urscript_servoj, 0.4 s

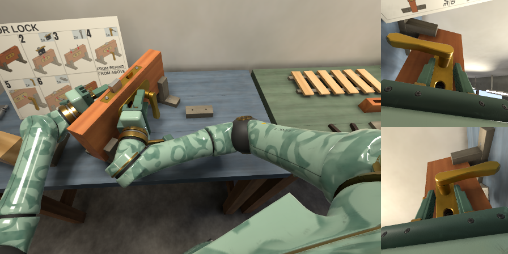R joints 59 11 -83 99 13 -143 52, 563 -79 138, 89 -45 0, 0 0 -100, 38. L joints 48 9 -27 71 120 -59 -151, 632 -21 139, 30 -95 0, 0 0 100, 38. Torso joints 249. Base. Camera 171 -34 494, 53 -28 -80, -46 -89 0
servoj([1.0279, 0.1843, -1.4432, 1.7253, 0.2274, -2.4960, 0.9017]) # right
rq_move(166) # right
servoj([0.8431, 0.1578, -0.4790, 1.2351, 2.0993, -1.0307, -2.6273]) # left
rq_move(168) # left
set_torso([0.249])
set_base([0.000, 0.000, 0.0000])

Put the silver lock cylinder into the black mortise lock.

servoj([0.8797, 0.2398, -1.3347, 1.9618, 0.1879, -2.5833, 0.7310]) # right
rq_move(150) # right
servoj([0.8185, 0.2972, -0.4605, 1.4303, 2.1177, -1.0442, -2.4725]) # left
set_base([0.000, 0.000, -0.0001])
